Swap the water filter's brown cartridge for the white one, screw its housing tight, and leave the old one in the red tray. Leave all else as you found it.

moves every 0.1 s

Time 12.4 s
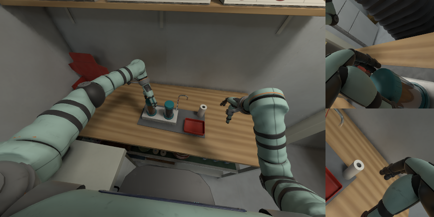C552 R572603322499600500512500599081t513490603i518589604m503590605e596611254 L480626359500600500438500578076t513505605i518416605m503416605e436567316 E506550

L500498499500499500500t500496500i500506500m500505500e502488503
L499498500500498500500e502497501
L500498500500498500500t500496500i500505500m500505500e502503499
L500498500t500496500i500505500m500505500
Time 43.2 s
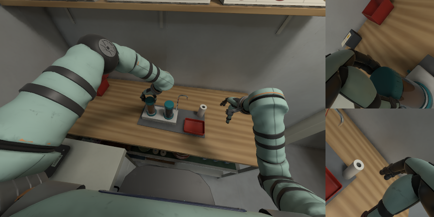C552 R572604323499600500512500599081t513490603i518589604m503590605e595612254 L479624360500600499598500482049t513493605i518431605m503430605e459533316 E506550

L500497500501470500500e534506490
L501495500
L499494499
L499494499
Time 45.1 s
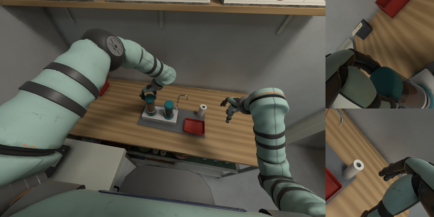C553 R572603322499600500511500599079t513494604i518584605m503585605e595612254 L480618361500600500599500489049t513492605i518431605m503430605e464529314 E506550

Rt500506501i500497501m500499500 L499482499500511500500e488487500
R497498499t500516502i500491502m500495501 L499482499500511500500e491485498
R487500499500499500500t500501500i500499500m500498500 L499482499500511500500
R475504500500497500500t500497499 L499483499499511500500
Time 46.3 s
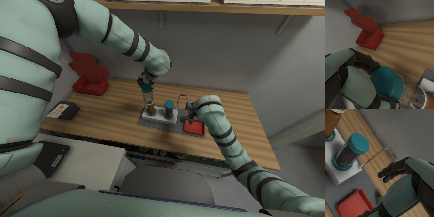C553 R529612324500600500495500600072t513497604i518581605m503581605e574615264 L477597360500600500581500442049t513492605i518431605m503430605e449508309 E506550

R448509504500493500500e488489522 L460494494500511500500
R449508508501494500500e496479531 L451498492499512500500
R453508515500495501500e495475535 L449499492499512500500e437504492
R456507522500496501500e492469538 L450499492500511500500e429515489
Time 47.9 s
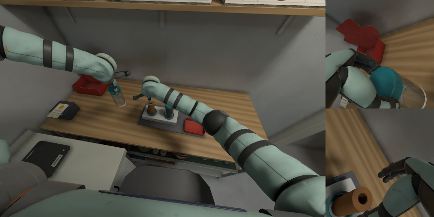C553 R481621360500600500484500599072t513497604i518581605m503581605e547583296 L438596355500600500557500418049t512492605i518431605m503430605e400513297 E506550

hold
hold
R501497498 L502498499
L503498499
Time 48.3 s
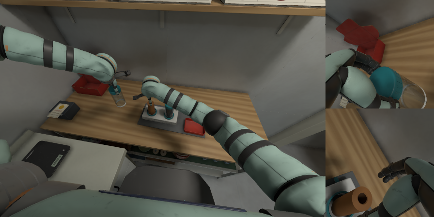C553 R481620360500600500484500599072t513497604i518581605m503581605e547583296 L438596355500600500557500418049t512492605i518431605m503430605e401513297 E506550

R502497498
hold
hold
hold
R501510499t500507500i500496500m500495500
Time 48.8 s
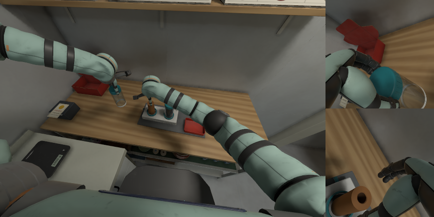C553 R481620360500600500484500599072t513497604i518581605m503581605e547583296 L438596355500600500557500418049t512492605i518431605m503430605e401513297 E506550

R501521499
R501524499i500496500m500495500
R501522499t500506500i500496500m500495500
R501517498t500506500i500496500m500495500e498501499
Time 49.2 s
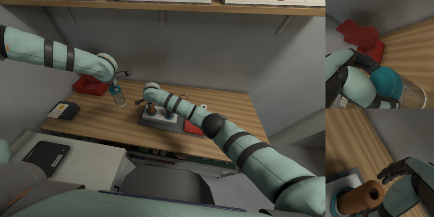C553 R481630360500600500484500599060t513504604i518577605m504576605e546586294 L438596355500600500557500418049t512492605i518431605m503430605e401513297 E506550

R501512498t500506500i500496500m500495500e500498501
R502506499t500505500i500496500m500495500
Rt500505500i500496500m500495500
Rt500505500i500495500m500495500
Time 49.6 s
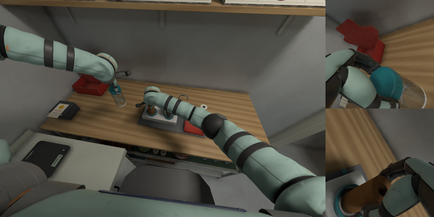C553 R481634360500600500484500599047t513510604i518572605m504570605e546586294 L438596355500600500557500418049t512492605i518431605m503430605e401513297 E506550

Ri500495500m500495500
Rt500504500i500495500m500495500
Ri500495500m500495500
Rt500499500i500495500m500495500
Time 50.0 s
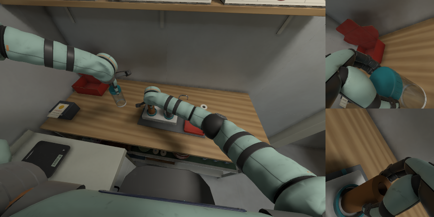C553 R481634360500600500484500599039t513513604i518566605m504564605e546586294 L438596355500600500557500418049t512492605i518431605m503430605e401513297 E506550

Rt500503500i500498500m500499500
Rt501512498i500494499m500498499
Rt501521496i500491498m500496498
Rt501522495i500488498m500494498
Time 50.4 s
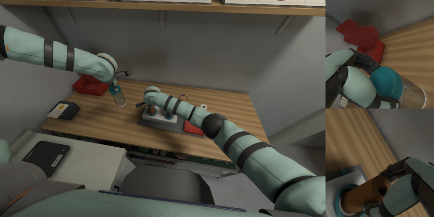C553 R481634360500600500484500599037t513515604i518565605m503564605e546586294 L438596355500600500557500418049t512492605i518431605m503430605e401513297 E506550

Ri499486497m500492498
R501496499
R501487499
R501477498t502520495
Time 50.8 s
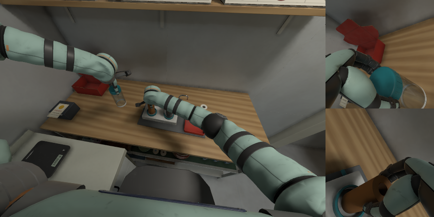C553 R481632360500600500484500599036t512515604i518565605m503563605e547585294 L438596355500600500557500418049t512492605i518431605m503430605e401513297 E506550

R502472496
R504472493
R512481481
R520491469e529515494
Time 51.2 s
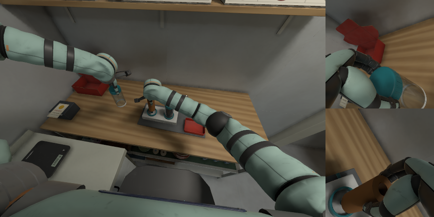C553 R483622356500600500484500599036t513516604i518565605m503563605e552586295 L438596355500600500557499418049t512492605i518431605m503430605e401513297 E506550

R526497462
R528500458
R529502458
R532503460
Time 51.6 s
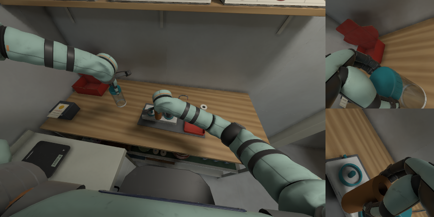C553 R494622339499600501484499599036t513516604i518565605m503563605e566596289 L438596355500600500557500418049t512492605i518431605m503430605e401513297 E506550

R537504467e536514481
R542505475e541508481
R546507485
R549509494
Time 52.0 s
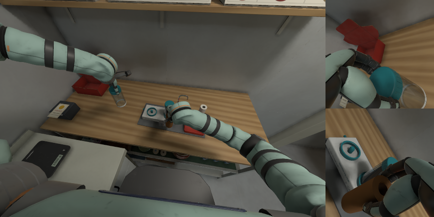C552 R512624329500600501484499599036t513516604i518565605m503563605e584600280 L438596356500600500557500418049t512492605i518431605m503430605e401513298 E506550

R549509502
R549509507
R548509508
R546509508
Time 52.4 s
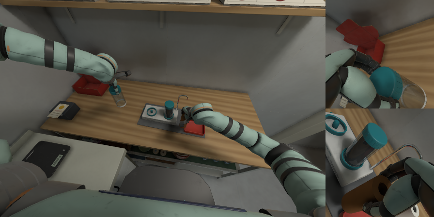C552 R533629331500600500484500599036t513516604i518565605m503563605e601597271 L438596356500600500557500418049t512492605i518431605m503430605e400513298 E506550

R542507507
R536505506
R528505505
R520503503
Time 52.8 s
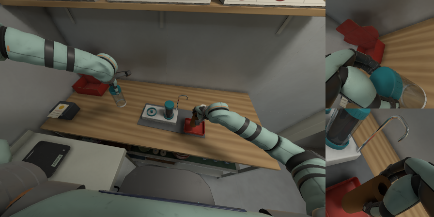C552 R549632334500600500484500599036t513516604i518565605m503563605e610593264 L438596356500600500557500418049t512492605i518431605m503430605e400513298 E506550

R510501501
R503499500
hold
hold
hold
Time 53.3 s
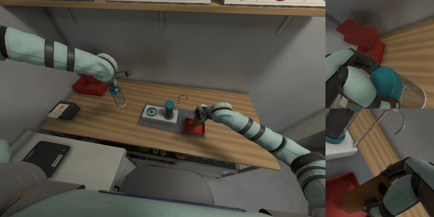C552 R552633335500600500484500599036t513516604i518565605m503563605e612592263 L438596356500600500557500418049t512492605i518431605m503430605e400513298 E506550

hold
R499499499
hold
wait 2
R500508498
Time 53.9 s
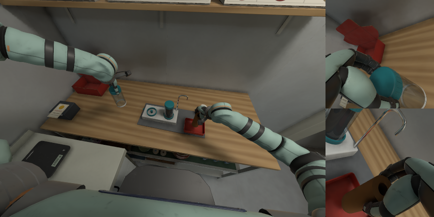C552 R551633335500600500484500599036t513516604i518565605m503563605e612592263 L438596356500600500557500418049t512492605i518431605m503430605e400513298 E506550

R500518498
R500519499
R500515499 L500498499
R500509499
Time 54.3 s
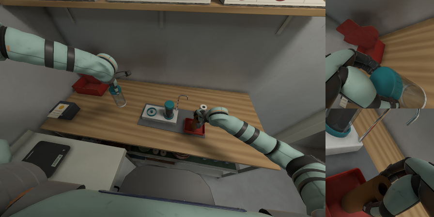C552 R551641335500600500484500599036t513516604i518565605m503563605e610596261 L438596356500600500557500418049t512492605i518431605m503430605e400513298 E506550

R500505499
R500504499500500500500
R500503499
R500501499
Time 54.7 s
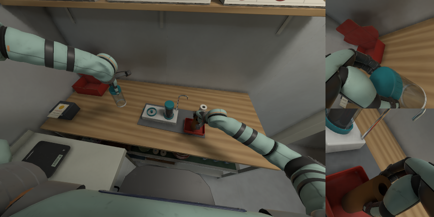C552 R551644335500600500484500599036t513516604i518565605m503563605e609597260 L438596356500600500557500418049t512492605i518431605m503430605e400513298 E506550

hold
hold
Rt500510498i500493499m501496499
R500499499t500499500i500499500m500499500
R500498498i500501500m500501500
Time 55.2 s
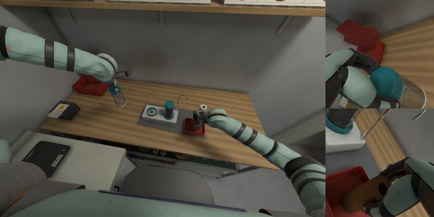C552 R551644335500600500484500599037t512514604i518565605m503563605e609597261 L438596356500600500557500418049t512492605i518431605m503430605e400513298 E506550

Rt500499500i500502500m500502500
R500497499t500499500i500503500m500503500
R500493499t500498500i500503500m500503500
R500483499t500491500i500508500m500508500
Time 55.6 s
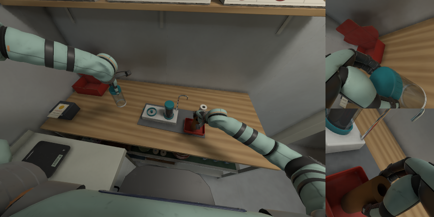C552 R551643335500600500484500599042t512512604i518568605m503566605e610596261 L438596356500600500557500418049t512492605i518431605m503430605e400513298 E506550

R501472500t500490500i500509500m500510500e507486509
R505467507i500506500
R511469514i500503500
R518481524
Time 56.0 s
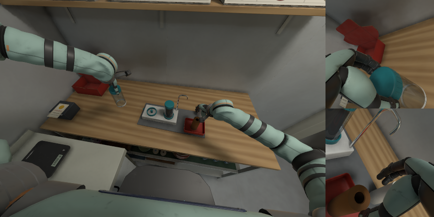C553 R554630338500600500484500599060t512503604i518576605m503575605e613589265 L438596356500600500557500418049t512492605i518431605m503430605e400513298 E506550

R523495531
R523501530
R519501526 Lm502513498
R515501520
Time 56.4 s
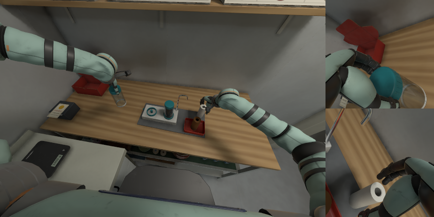C553 R563630351500600500484500599061t512503604i518576605m503576605e612586269 L438596355500600500557500418049t512492605i518431605m503430605e400513297 E506550

R510500513
R505499506
hold
R500498499
hold
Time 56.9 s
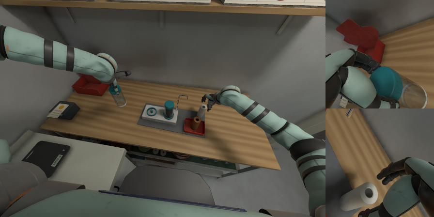C553 R566630355500600500484500599061t512503604i518576605m503576605e612585270 L438596355500600500557500418049t512492605i518431605m504430606e400513297 E506550

R501500500
R502507509
R504515516
R503522512
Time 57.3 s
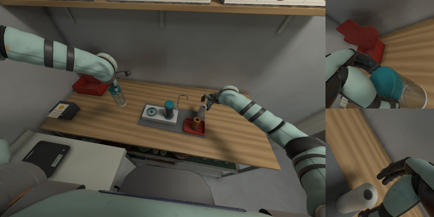C552 R567634359500600500484500599061t512503604i518576605m503576605e609586272 L438596356500600500557500418049t512492605i518431605m504430606e400513298 E506550

R501525504
R500522499
R500515498
R501508498
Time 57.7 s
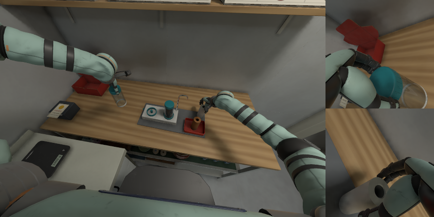C553 R567643360500600500484500599061t512503604i518576605m503576605e606590272 L438596355500600500557500418049t512492605i518431605m504430606e400513297 E506550

hold
hold
Lt504464490i498524495
Rt500504500i500497500m501497500
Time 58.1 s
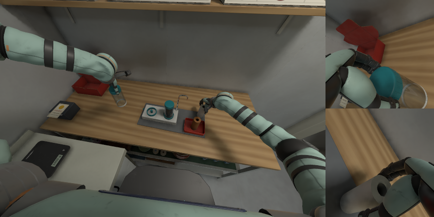C553 R567644360500600500484500599061t512503604i518576605m503576605e606591272 L438596355500600500557500418049t512492605i518431605m504430606e400513297 E506550

Rt500506500i500495500m501495500
Rt500506500i500495500
Rt500506500i500495500m500495500
Rt500505500i500495500m500495500
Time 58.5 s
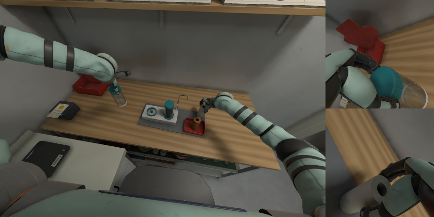C553 R567644360500600500484500599048t513509604i518570605m504570605e606591272 L438596355500600500557500418049t513493604i518431605m504430606e400513297 E506550

Rt500505500i500495500m500495500
Rt500504500i500495500m500495500
Rt500504500i500495500m500495500
Rt500504500i500495500m500495500
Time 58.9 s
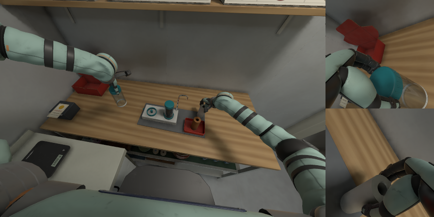C553 R567644360500600500484500599039t512513604i518565605m504564605e606591272 L438596355500600500557500418049t513493604i518431605m504430606e400513297 E506550

Rt500499500i500501500m500495500
Ri500501500m500495500
Rt501505500i500497500m500499500
Rt501514498i499491499m500498499
